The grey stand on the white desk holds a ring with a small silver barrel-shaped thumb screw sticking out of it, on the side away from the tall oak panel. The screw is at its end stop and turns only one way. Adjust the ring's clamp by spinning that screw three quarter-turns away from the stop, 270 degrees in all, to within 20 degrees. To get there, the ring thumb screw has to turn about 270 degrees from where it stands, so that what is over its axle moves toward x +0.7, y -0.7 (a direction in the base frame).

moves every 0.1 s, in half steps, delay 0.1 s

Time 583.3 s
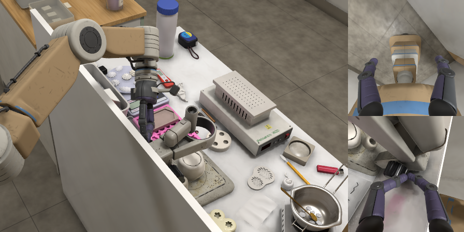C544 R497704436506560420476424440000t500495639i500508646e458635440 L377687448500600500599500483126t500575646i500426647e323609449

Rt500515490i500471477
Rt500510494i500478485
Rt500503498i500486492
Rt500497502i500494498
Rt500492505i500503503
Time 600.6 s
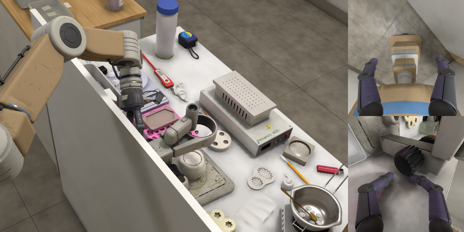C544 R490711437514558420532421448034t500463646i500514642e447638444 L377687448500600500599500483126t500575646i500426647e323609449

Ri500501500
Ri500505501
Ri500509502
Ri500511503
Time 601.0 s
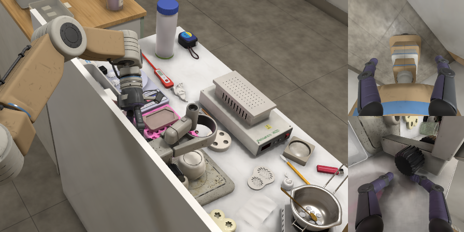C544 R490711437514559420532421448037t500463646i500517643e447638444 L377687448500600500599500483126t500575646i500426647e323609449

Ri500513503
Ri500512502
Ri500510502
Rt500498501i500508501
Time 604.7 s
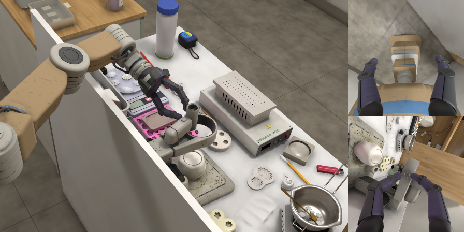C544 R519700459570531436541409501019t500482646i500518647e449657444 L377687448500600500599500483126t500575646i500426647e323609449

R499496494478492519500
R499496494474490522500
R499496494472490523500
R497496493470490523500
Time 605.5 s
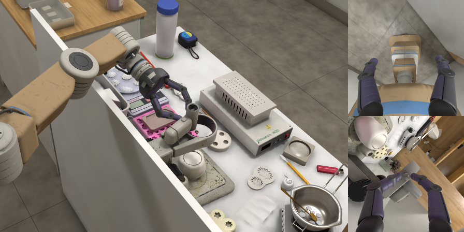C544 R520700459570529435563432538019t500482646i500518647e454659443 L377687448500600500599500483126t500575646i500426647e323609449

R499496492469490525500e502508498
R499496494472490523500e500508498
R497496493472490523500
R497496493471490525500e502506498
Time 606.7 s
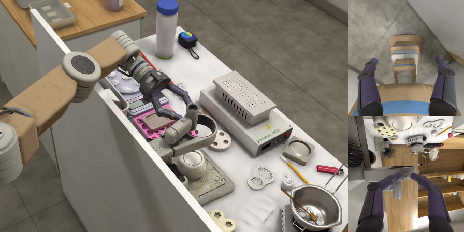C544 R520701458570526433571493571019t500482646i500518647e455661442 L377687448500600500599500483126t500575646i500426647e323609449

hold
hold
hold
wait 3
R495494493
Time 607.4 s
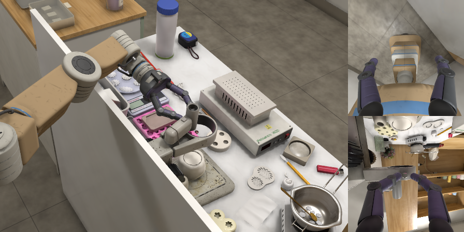C544 R521700458569526433571493570019t500482646i500518647e455661442 L377687448500600500599500483126t500575646i500426647e323609449

hold
R495494493
hold
hold
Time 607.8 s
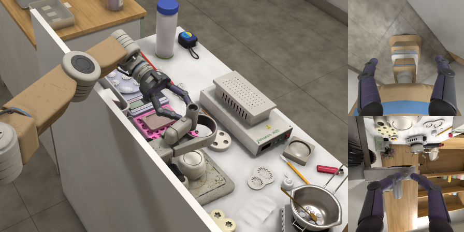C544 R520700458569526433571493570019t500482646i500518647e455660442 L377687448500600500599500483126t500575646i500426647e323609449

R497496493
R499496492498502498500
R500496488
R500498486496502497500
R500496488496502497500
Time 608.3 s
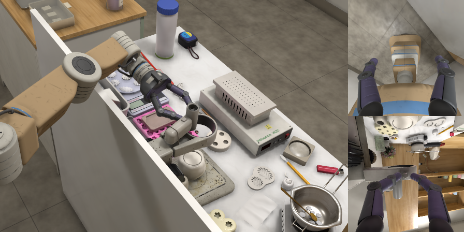C544 R521700457569525432571493570019t500482646i500518647e455661442 L377687448500600500599500483126t500575646i500426647e323609449

R500496490
R497496491500500498500
hold
hold
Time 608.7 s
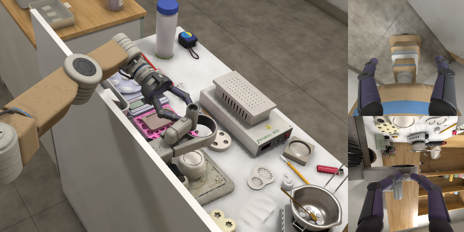C544 R521700456569523431572493569019t500482646i500518647e455662442 L377687448500600500599500483126t500575646i500426647e323609449

Rt500499501
Rt500504501i500494500
hold
R499494494t500505500
Rt500506500i500499500
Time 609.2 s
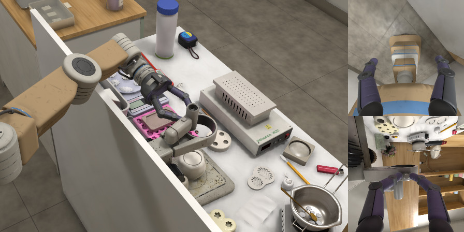C544 R521700456569523431572493569014t500485646i500515647e455662442 L377687448500600500599500483126t500575646i500426647e323609449

Rt500506500
Rt500502499i500495498
Rt500504497i500490496
Rt500507496i500485494
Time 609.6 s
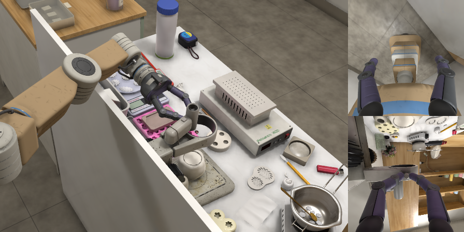C544 R521700456569523431572493569010t500488647i500514647e455662442 L377687448500600500599500483126t500575646i500426647e323609449

Rt500508496i500485494
hold
hold
Rt500507497i500488495
Rt500508497i500487495
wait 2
R497496493503500496500
R497496493505502495500
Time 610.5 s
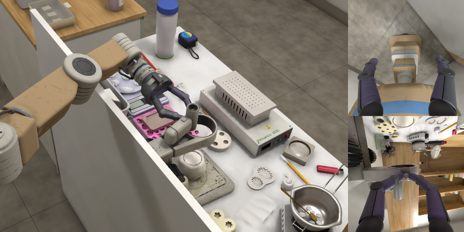C544 R521700456569523431572493569008t500488645i500512647e455662442 L377687448500600500599500483126t500575646i500426647e323609449

R497496493510504490500
R497496493515504484500t500506498i500488496
R497494495522504477500t500507497i500487495
R497494495525506474500t500508497
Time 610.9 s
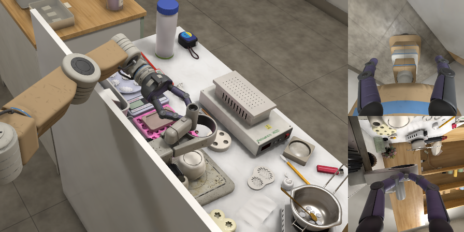C544 R521700456569522431572481566008t500488645i500512647e455662442 L377687448500600500599500483126t500575646i500426647e323609449

R497494495527508472500t500505498i500491496
R497496493527508474500t500504499i500495498
R497496493527506474500
R497494495527506472500
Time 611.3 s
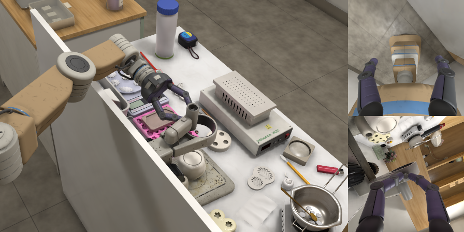C544 R522700456569522431570456556009t500487646i500512646e452661443 L377687448500600500599500483126t500575646i500426647e323609449

R497496495527506472500
R497496495527506472500
R497496495527506474500
R497496495527508474500
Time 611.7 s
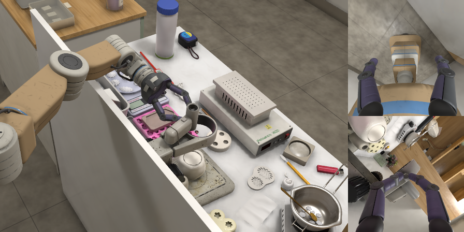C544 R521700456570521432561433543009t500487646i500512646e448662444 L377687448500600500599500483126t500575646i500426647e323609449

R497496495527508472500
R497496495527506472500
R497496495527504474500
R497496495525506474500
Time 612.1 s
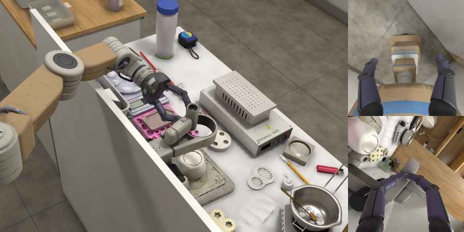C544 R522700456571520432548416525009t500487646i500512646e445662445 L377687448500600500599500483126t500575646i500426647e323609449

R496496497522506477500
R497496495520504481500
R497496495515502486500
R497496495508502491500
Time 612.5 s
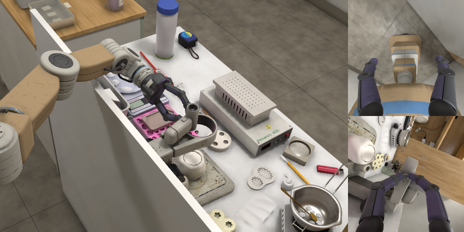C544 R521700456572519433535407510009t500487646i500512646e443663445 L377687448500600500599500483126t500575646i500426647e323609449

Rt500506498
R497496495502500498500
hold
hold
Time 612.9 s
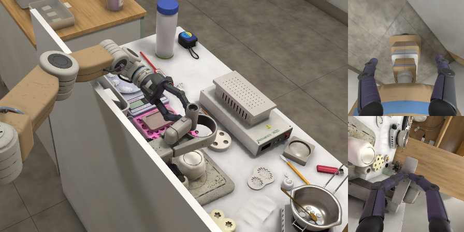C544 R521700456572519433532406507009t500487646i500512646e442663445 L377687448500600500599500483126t500575646i500426647e323609449

Rt500504498i500496499
Rt500501500i500498500
Rt500499500i500501500
Rt500497500i500503500
Rt500495500i500505500
hold
Ri500504500
Ri500504501
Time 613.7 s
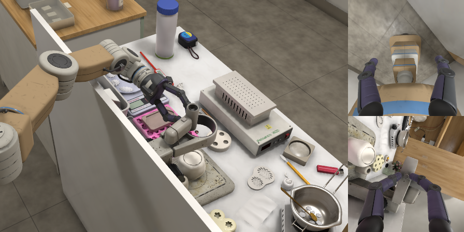C544 R521700456572519433532406507018t500482647i500516646e442663445 L377687448500600500599500483126t500575646i500426647e323609449

hold
R497494495497500504500i500504501
R497494495493498507500
R497496495485496514500
R497496495480494519500i500501500
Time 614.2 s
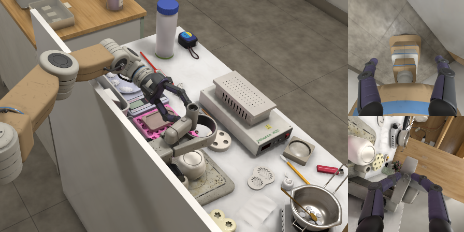C544 R521700456572519433535407511021t500481647i500519647e442663445 L377687448500600500599500483126t500575646i500426647e323609449

R497496495476494522500i500499500
R497494495473494526500i500498500
R497496495473494528500t500500499
R496496497473494526500
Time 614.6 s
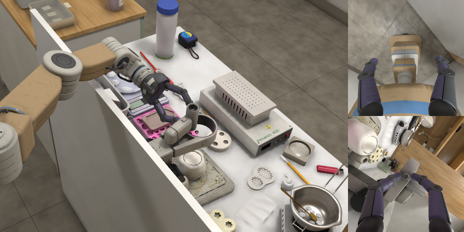C544 R521700456571520433550418528021t500481647i500519647e444662445 L377687448500600500599500483126t500575646i500426647e323609449

R497496495473494526500
R497496493475494526500
R497494493473494528500
R497494495473492526500
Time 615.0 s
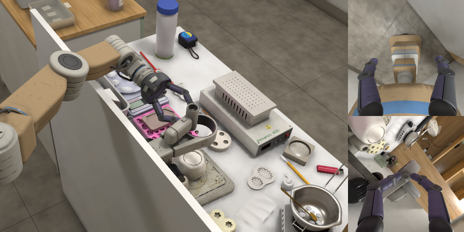C544 R521701456570521432562436545020t500481646i500518647e448662444 L377687448500600500599500483126t500575646i500426647e323609449

R497494495475492526500
R497494493475494526500
R497496493473494526500
R497496493473494526500
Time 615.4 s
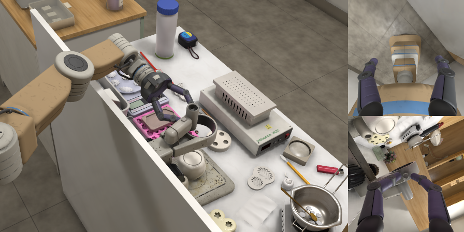C544 R521700456570522432570458558020t500481646i500518647e451661443 L377687448500600500599500483126t500575646i500426647e323609449

R497496493473492528500
R495494493475492526500
R495494493475492526500
R497494493478494523500
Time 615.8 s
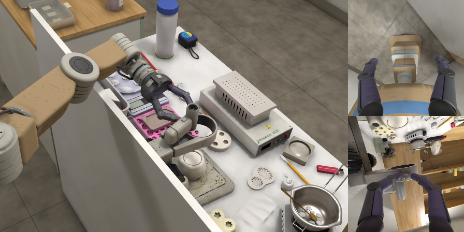C544 R521700456569523432572484568020t500481646i500518647e454661442 L377687448500600500599500483126t500575646i500426647e323609449

R497496493483496517500
R497496493490498510500
hold
Rt500500501
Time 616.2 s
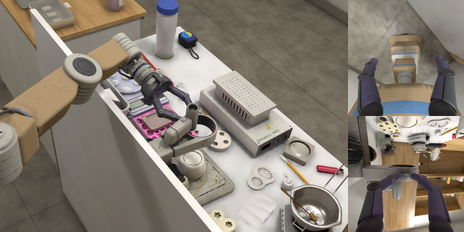C544 R521700456569523431571500570020t500482646i500518647e455662442 L377687448500600500599500483126t500575646i500426647e323609449

R497496493500500500500
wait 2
R499496492t500505500i500495500
Rt500506500
Ri500495500
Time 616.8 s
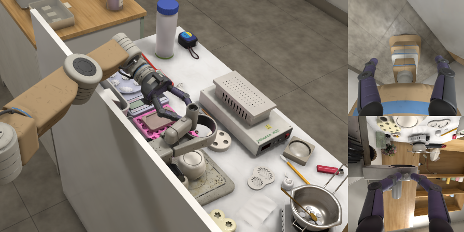C544 R521700456568523431571500570018t500482646i500517647e456662442 L377687448500600500599500483126t500575646i500426647e323609449

Rt500506500i500494500
Rt500501499i500498499
Rt500504498i500493497
Rt500507497i500489495
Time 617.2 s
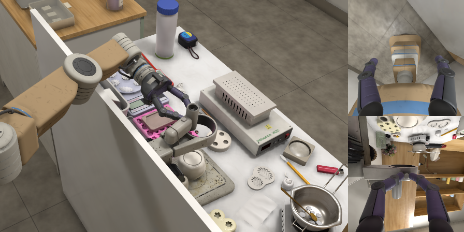C544 R521700456568523431571500570010t500487646i500514647e456662442 L377687448500600500599500483126t500575646i500426647e323609449

Rt500509496i500486494
Ri500487495
R499496492503500496500t500508497
R497494491505500493500
R497494493510502490500
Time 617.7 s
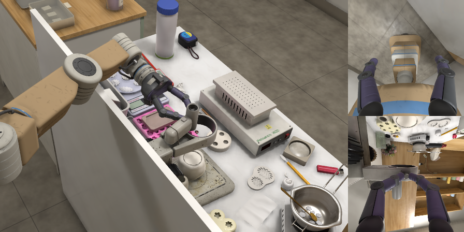C544 R521700456569523431571498570008t500489645i500513646e456662442 L377687448500600500599500483126t500575646i500426647e323609449

R499496494517504485500
R499496494522506477500
R497496493525508474500
R497494493527508472500
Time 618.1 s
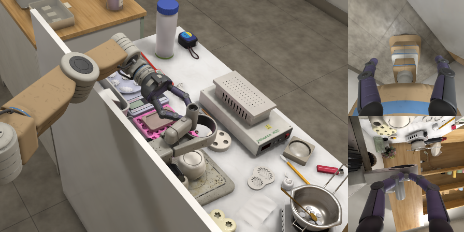C544 R521701456569523431572482567008t500488646i500513646e454661442 L377687448500600500599500483126t500575646i500426647e323609449

R497494493527508472500
R497494493527506472500
R497494493527506472500
R497494495527506472500
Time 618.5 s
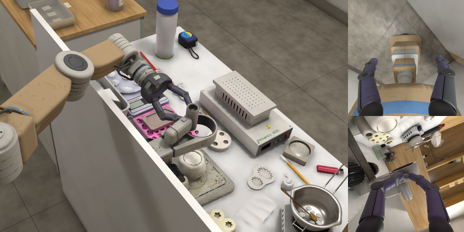C544 R521700456570522432569456557008t500488646i500512646e451661443 L377687448500600500599500483126t500575646i500426647e323609449

R497496495527508472500
R497496495527508474500
R497496493527506474500t500506497i500492497
R497496493527506472500t500507497i500491496
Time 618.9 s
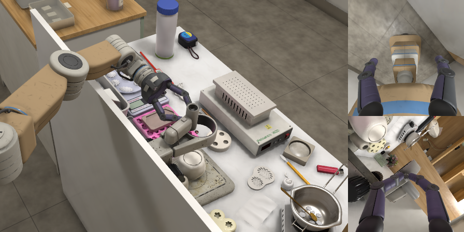C544 R521700456570521432562434543008t500488646i500512646e448661444 L377687448500600500599500483126t500575646i500426647e323609449

R497496495527506472500t500504498i500495498
R497496495527506472500t500506498i500494498
R497496495527506474500t500505498i500495498
R497496495524506478500i500496499
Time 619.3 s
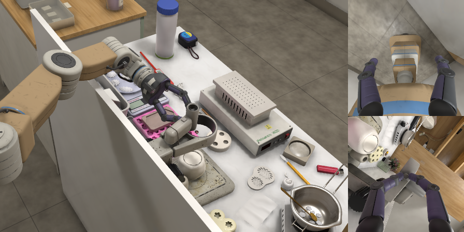C544 R522700456571520433548416525009t500487646i500512646e444662445 L377687448500600500599500483126t500575646i500426647e323609449

R497496495520504481500
R497496495513504486500
R497496495508502491500i500494498
hold
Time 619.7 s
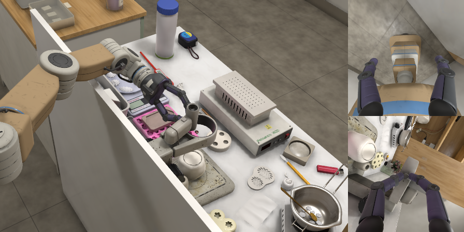C544 R521701456571520433538408513009t500487646i500513646e442662445 L377687448500600500599500483126t500575646i500426647e323609449

R497494495502500498500t500506498i500493498
Rt500507497i500492497
Rt500508497i500490496
Rt500511496i500487495
Rt500517492i500478490
Rt500520490i500474487
R497496495505500497500
R497496495507502493500
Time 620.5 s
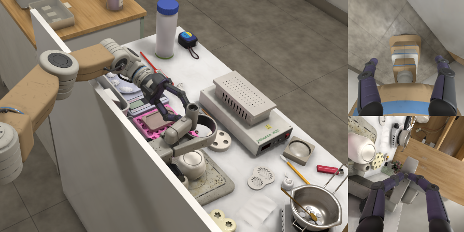C544 R521700456571520433537408512007t500488646i500511646e442662445 L377687448500600500599500483126t500575646i500426647e323609449

R497496495510502492500
R497496495510502492500
hold
hold
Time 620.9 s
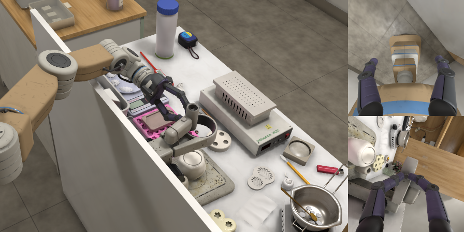C544 R522701456572520433532406507007t500488646i500512646e441663445 L377687448500600500599500483126t500575646i500426647e323609449

Rt500515493i500480491
Rt500505498i500493498
Rt500499500i500501500
Rt500497500i500503500
Rt500496500i500504500
R497494495
Ri500503500
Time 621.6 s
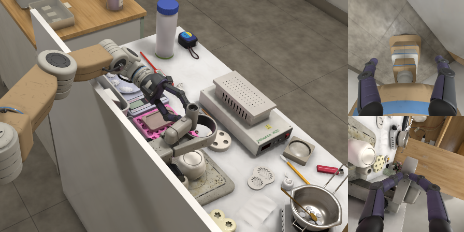C544 R521701456572520433532405506012t500485646i500514646e441663445 L377687448500600500599500483126t500575646i500426647e323609449

Rt500499500i500503501
Ri500503500
R497496495498500502500
R497496495493500507500
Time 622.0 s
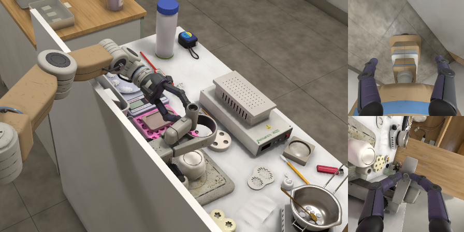C544 R521700456572520433532405506017t500483646i500516646e441662445 L377687448500600500599500483126t500575646i500426647e323609449

R497496495485496514500i500502501
R497496495480494519500
R496496497475494524500
R498496498473494526500i500499500
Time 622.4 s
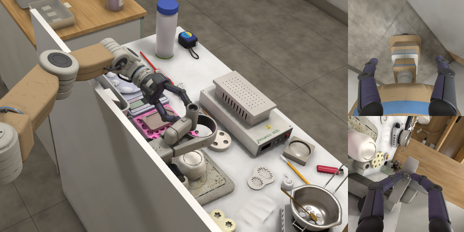C544 R521700456571520433541411517019t500483646i500518646e442662445 L377687448500600500599500483126t500575646i500426647e323609449

R499494496473494526500t500499500
R497494493473492528500i500499500
R497494493473492528500
R497496495473494526500t500499500
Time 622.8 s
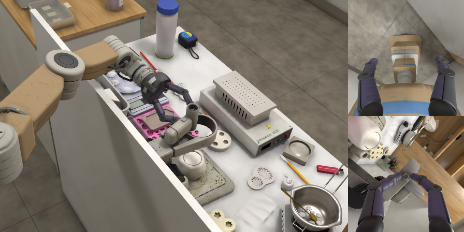C544 R521700456571521433556426536019t500482646i500518646e446662445 L377687448500600500599500483126t500575646i500426647e323609449

R497496495473494526500
R497496493473494528500
R495494493473492528500
R497494495473492528500
